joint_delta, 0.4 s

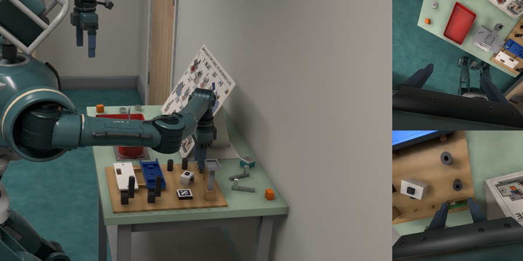R joints 82 12 -85 60 -100 88 -117, 575 -69 30, 2 0 -100, 26 96 0, 47. L joints 153 62 -119 115 -52 105 -130, 325 280 311, -1 0 -100, -1 -100 0, 110. Torso joints 324. Base. Camera -293 -1592 930, 44 80 -41, 89 -46 7

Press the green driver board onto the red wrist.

R504501501502502504501487 B500500500
